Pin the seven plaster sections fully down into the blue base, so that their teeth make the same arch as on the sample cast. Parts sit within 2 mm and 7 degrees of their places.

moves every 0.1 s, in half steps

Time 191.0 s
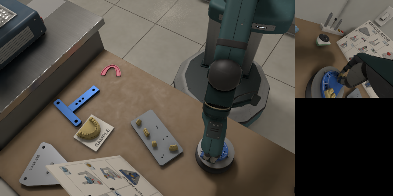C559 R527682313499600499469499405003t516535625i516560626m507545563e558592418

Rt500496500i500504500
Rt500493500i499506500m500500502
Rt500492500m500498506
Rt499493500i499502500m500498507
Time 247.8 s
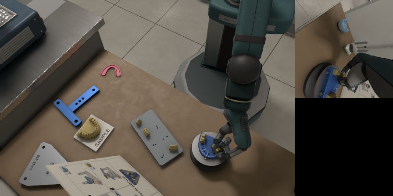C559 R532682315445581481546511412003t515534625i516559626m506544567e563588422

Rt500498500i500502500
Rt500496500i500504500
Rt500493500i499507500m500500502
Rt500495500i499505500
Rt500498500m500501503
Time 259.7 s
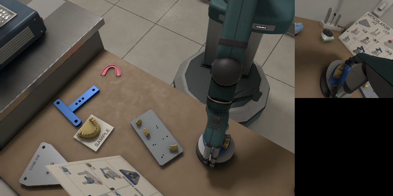C559 R532691322506600498462501408092t516491624i521603625m503592626e559589421

R497504502507466524500
R500504503505472521500t495532503i499476504
R503506500502478516500
R502506496t491532503
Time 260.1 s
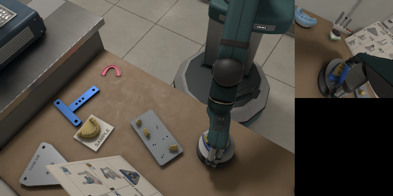C559 R531691322494600502478500402092t519490624i520603625m503592626e559589421

R500506490
R499506481500496503500
R496506473i499479503m503488498
R495504472i499481503m502492499
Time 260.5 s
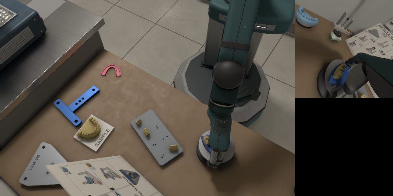C559 R531691320492600502481500402093t513485622i520598626m505587626e559591419

R494504475t497537505i499485503m502495500
R496504483t500538506m501496500
R497504492t505541506i500482503m499494499
hold
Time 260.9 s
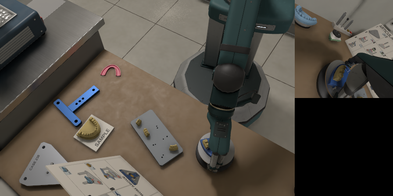C559 R531691318491600502482500402094t509484621i521599626m506587626e559592418

hold
hold
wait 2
R499502498500500500500
hold
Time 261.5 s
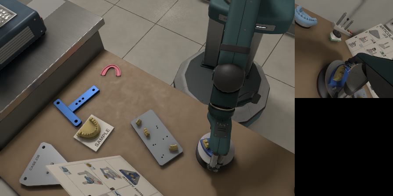C559 R531691318491600502482500402094t510485621i521599626m504587626e559592418

R499502498
Rt507540506i499479503
R500500500500500500500
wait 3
R499502498t505527506i500486503m501494499
R498504497t501507503i500496501m500498500
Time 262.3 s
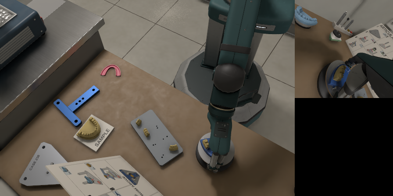C559 R531691318492600503482501402094t509485621i520600626m504588626e559592418

R497504495t500499499i500501500m500501500
R495504496t500497498i500503499m500504500
Rt501498499i500505498m500507500
R496502498498500501500t503491495i501518490m500526495
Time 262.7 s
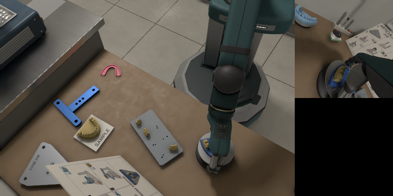C559 R531691318492600502482501402096t509479618i520602625m504592626e559592418

Rt506488492i501514492m500522495
R497500500498500501500t512489491m500518494
Rt504499499m500508496
Rt499507505i500501500
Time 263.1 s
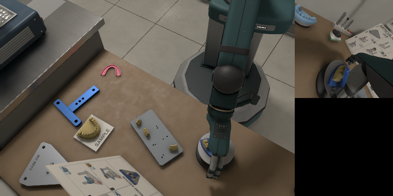C559 R530691318491600502482500402096t517469612i521616617m504617619e559592418

R500500500t497509506
hold
R502500499
hold
hold
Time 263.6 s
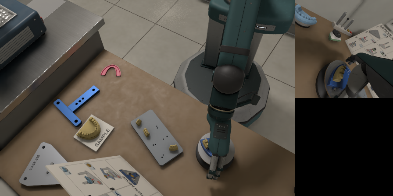C559 R530691317491600502482500402096t515476617i521617618m504618619e559592417

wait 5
R501496502
R501484502
R500468500
R500444500
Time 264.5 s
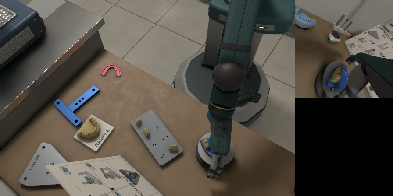C559 R531688317491600501482500402096t515476617i521617618m504618619e559591419

R500430500
R500440500
R500462500
R500482500
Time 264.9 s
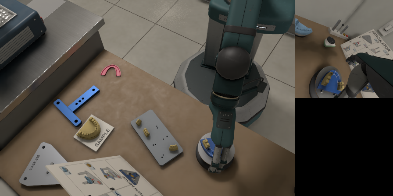C559 R531676318491600502482500402096t515476617i521617618m504618619e560587423

hold
hold
hold
Rt500501500m501498500
Rt500503502i498497502m500478502
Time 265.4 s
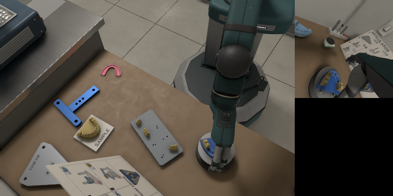C559 R531675318491600502482500402096t515476617i521617618m504618619e561587423

Rt502506504i496493505m501445489
Rt503509505i495490505m502434466
Rt500509504i496491504m502453460
Rm502480468
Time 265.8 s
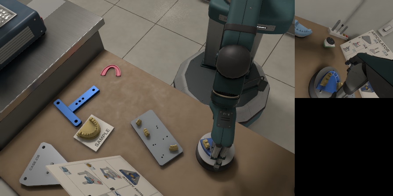C559 R531675318491600502482500402077t517485622i516606624m505549590e561587423

hold
Rm500498493
hold
hold
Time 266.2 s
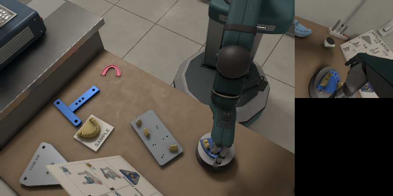C559 R531675318491600502482500402071t516488623i515604624m506543575e561587423

R491502504499504498500t500506502i500495501
R480504509497510495500t500518502i500487501
R466504517496520491500i500488500
R455508522494528487500
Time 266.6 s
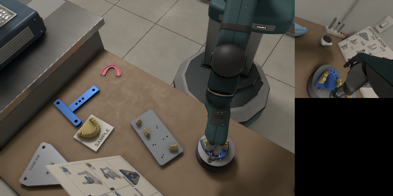C559 R527676319495600500474499403050t516502625i515591626m506543574e559587424

R445512527494532487500t499510499i500492499
R442514529492532486500t499512500i500487500
R442516529492532486500t500512500i500487500
R442518529492532486500t500511500i500488500
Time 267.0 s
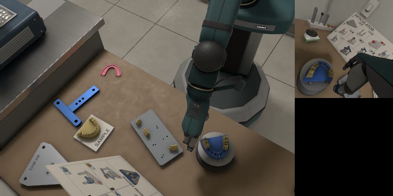C559 R516679325505600495452498412031t515515625i515579625m506543574e556587426

R440520530492532486500t500509500i500488500
R440516530491534487500t500508500i500490500
R442514532491534487500t500507500i500495500
R442514532491532487500t500504500i500497500
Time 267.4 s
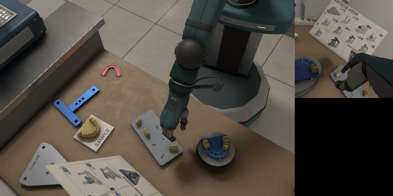C559 R504682330513598486432499427015t515525625i515567625m506543574e551587428

R442512532491532487500t500501499i500498499
R442510532489532488500t501509498i501489498m500500498
R443508531489532488500t500504499i500497499m500501500
R443508531489532488500t501510498i501492498m500500498
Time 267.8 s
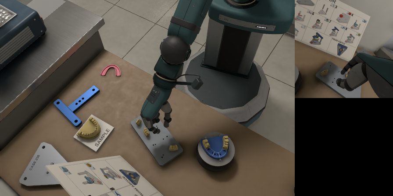C559 R494684336517596476418501443007t515530623i516561624m506543573e547587430

R446508528490530490500t499497501i499505501m500500501
R454506525491526491500
R467504519493518493500
R478502513497510495500t500497501
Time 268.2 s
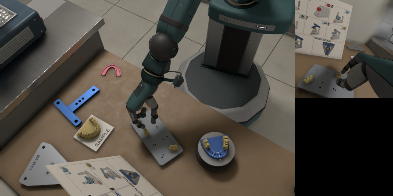C559 R483686341519592465408505462010t515530624i515565625m506543574e544588431

R489500508499504498500
R495500503
hold
R500500500500500500500
R500500500
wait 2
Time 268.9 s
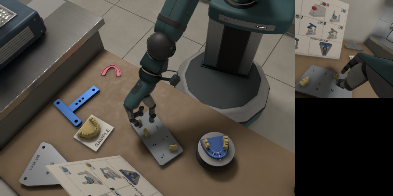C559 R482686341519591464407505464011t515528625i515565625m506543574e543588431

R497504490
R498510480
R498520477
R498526484498500501500
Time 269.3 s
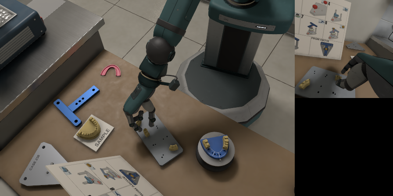C559 R481688338520591464407506463011t515528625i515565625m506543574e542590428

R499526491498500501500
R500522497500500500500
R502514499
R500508500
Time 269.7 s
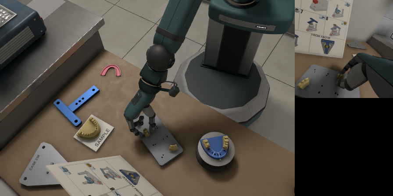C559 R481692337520591464407505463011t515528625i515565625m506543574e540593426

hold
R500502500
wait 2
Rt500507500i500497501
hold
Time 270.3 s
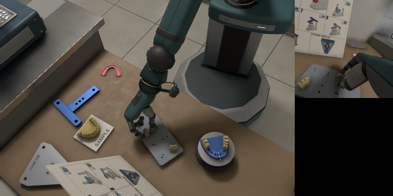C559 R481693337520591464407505463010t515529625i515565625m506543574e540593426

Rt500507499i500495500
Rt500506500i501493500
Rt500505500i501493500
Rt500502499i500497499
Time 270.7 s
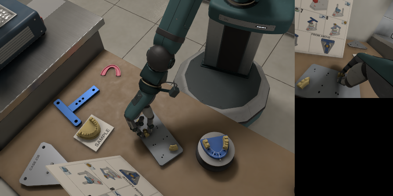C559 R481693337520591464407505463002t515535625i516560627m506543574e540593426

Rt501506497i501494497m500500499
Rt501510496i501491496m500500497
Rt501511496i501490496
Rm500500497
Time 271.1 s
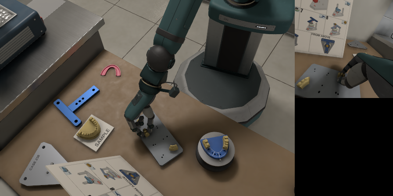C559 R481693337520591464407505463000t515536624i516559625m506544571e540593426

Rt501509497i501492497m500500497
Rt501506499i501495499m500500497
Rt501504499i501496499m500500497
Rm500500497
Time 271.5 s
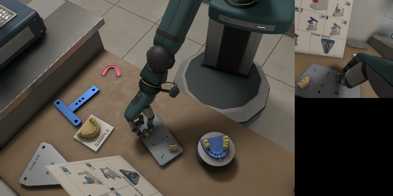C559 R481693337520591464407505463002t515535624i516560626m506544568e540593426

hold
hold
R500498500
R500494500
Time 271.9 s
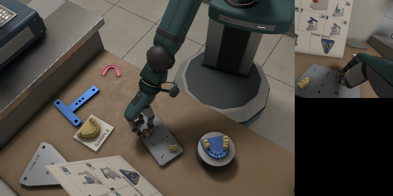C559 R481693337520591464407505463002t515535624i516559625m506544566e540593426

R500486500
R503480500
R512474496500498500500
R525468490498496501500
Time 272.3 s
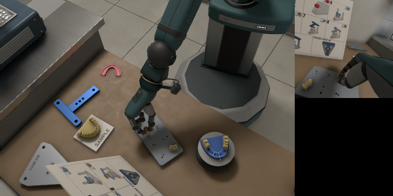C559 R483688336520591464408505462002t515535624i516559625m506544566e542591427

R545460480498492501500
R562452470498488501500
R576446466497484502500
R579444463497484502500
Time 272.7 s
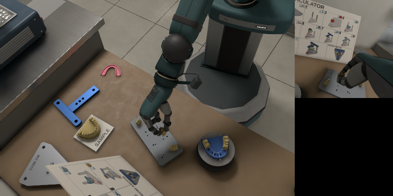C559 R496678331522591464411502454002t515535624i516559625m506544566e549587430

R582444464497484502500
R584450460496484501500i500496499
R585468461496484501500
R584484462496484501500
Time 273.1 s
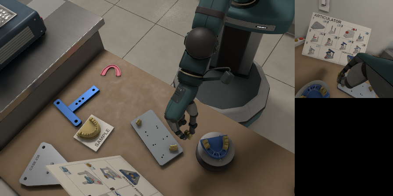C559 R514669323525590464417500444002t515535624i516560626m506544566e556583432

R578498464498484501500t501506498i501494498
R568506469498486501500t501505499i501495499
R550516477497492500500
R530524486497496500500t500505499
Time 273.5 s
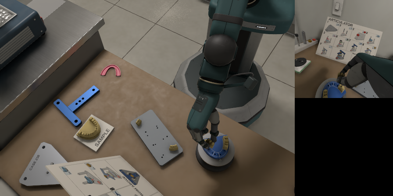C559 R525670318527590465422499437002t516535624i516560626m506544566e559584430

R515522494
R506516498
R502506499500500500500
R500502500
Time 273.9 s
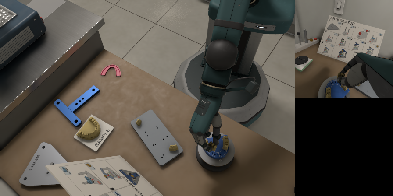C559 R527674317527589465423498436002t515535624i516560626m506544566e559585428

hold
hold
hold
R500508500498500501500
R500518503496500501500
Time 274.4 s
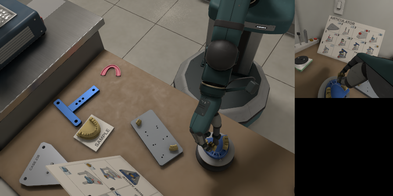C559 R527674317527589464423498436002t515535624i516560626m506544566e559585428

R500524503
R500522500
R500516500
R500510500
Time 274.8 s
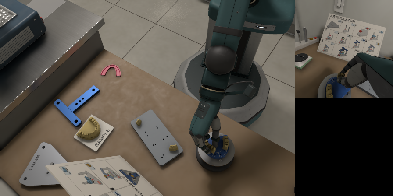C559 R527679317527589463423497437002t515535624i516560626m506544566e559586426

R498506501500500500500
hold
R498502501
R498502501
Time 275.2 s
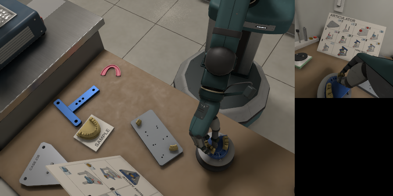C559 R527680317527589463423497437002t515535624i516560626m506544566e558586426

R498504501
R500504500
R500504500
R500504500
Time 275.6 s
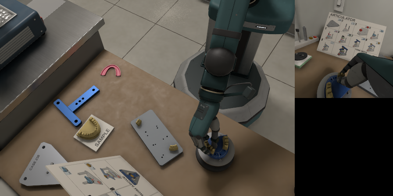C559 R527681317527589463423497437002t515535624i516560626m506544566e558586426

hold
hold
hold
hold
hold
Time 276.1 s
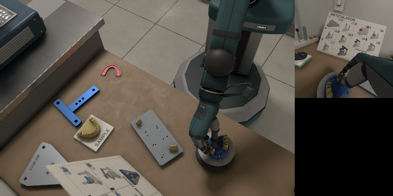C559 R527681317527589463423497437002t515535624i516560626m506544566e558586425

R500504500
R501508502
R501508502
R500504500
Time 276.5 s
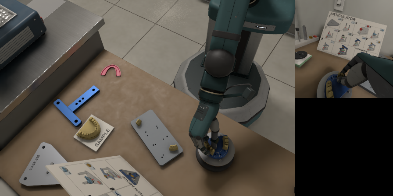C559 R527682317527589463423497437001t515536624i516560626m506544566e558587425

hold
hold
Rt501503499i500496499
Rt500501500i500499500
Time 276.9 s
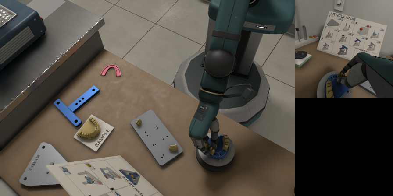C559 R527682317527589463423497437002t516536624i516560626m506544566e558587425

Rt500498500i500502500
Rt500496500i500503500
Rt500493500i500506499m500500501
R500502500t499492500m500500502
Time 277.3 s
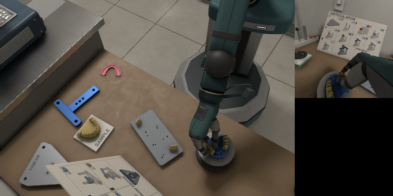C559 R527682317527589463423497437007t516532624i516564626m506544567e558587425

Rt499492500i500503499m500501504
Rt498493500i499500500m500501504
Rm500501503
Rm500500502
Rt498497501m500500502
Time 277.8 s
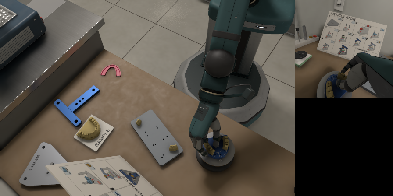C559 R527682317527589463423497437013t516527624i515566625m506544572e558587425

hold
Rm500500502
R500498500
R500488500t498498501
R498476501m500499501
R495466506501496504500t500502500
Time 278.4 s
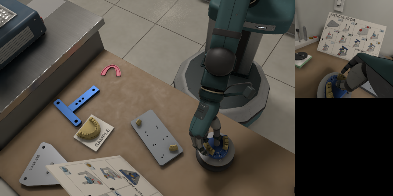C559 R527681317527589463423497437015t514525625i515566625m506544573e558586426

R489466513504492509500t501503500
R480478524507486517500
R472492532509482523500
R468498538511480526500
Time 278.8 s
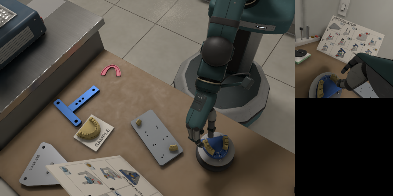C559 R523675322519593469429491430012t515528625i515566625m507543574e559583431

R468500538512480528500
R466500539513478528500
R466500539513478528500
R465498540514478527500
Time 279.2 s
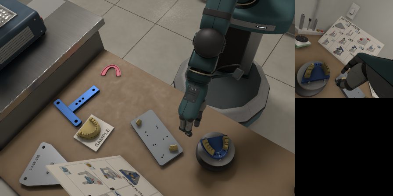C559 R515675331503598479444485418012t515528625i515566625m507543574e558581435

R466498539514480527500
R467500540514480527500
R466500539514478527500
R466500539516478526500
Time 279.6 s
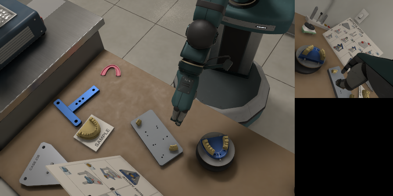C559 R507675340486598488462484409012t515528625i515566625m507543574e558580438

R465502540516480526500
R465500540516480526500
R466506542516480526500
R467524540516478526500
